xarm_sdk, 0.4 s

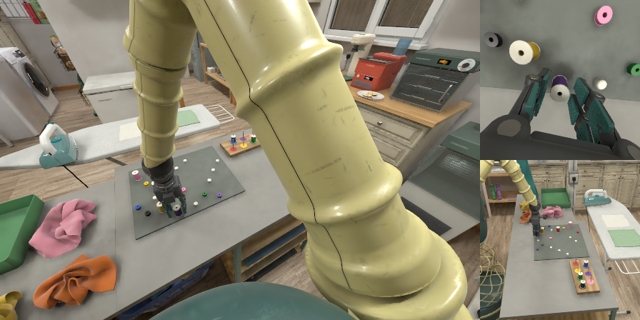R 580 55 51, 0 0 -100, -4 -100 0, 41. Base. Camera 129 -31 625, 71 -28 -65, -37 -93 0
arm.set_servo_cartesian([580.2, 54.9, 50.5, 179.8, -0.2, -2.6])
arm.set_gripper_position(309)
base.move(0.0, 0.0, 0.0)

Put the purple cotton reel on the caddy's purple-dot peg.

arm.set_servo_cartesian([579.7, 54.6, 42.5, 179.9, -0.3, -2.6])
